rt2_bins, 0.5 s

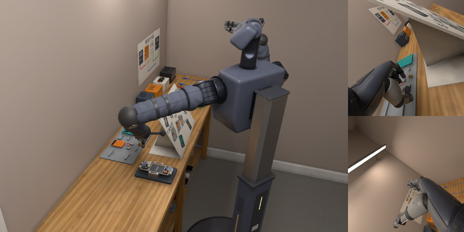R 527 -294 631, 63 77 11, 77 -64 5, 96, tips 15 -12 123, 21 106 124, 4 106 125, -13 107 122, -28 104 102. L 436 325 73, 24 -3 -97, -87 44 -23, 13, tips 17 -27 106, 18 -67 108, 6 -44 74, -10 -40 66, -22 -40 59. Base. Camera -920 1058 1135, 71 -49 -50, -55 -83 4

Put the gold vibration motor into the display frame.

0 128 128 128 128 128 128 0 128 128 128 128 128 128 128 128 128 128 128 128 128 128 128 174 120 110 140 154 66 221 128 128 128 128 128 128 128 128 128 128 128 128 128 128 128 128 128 128
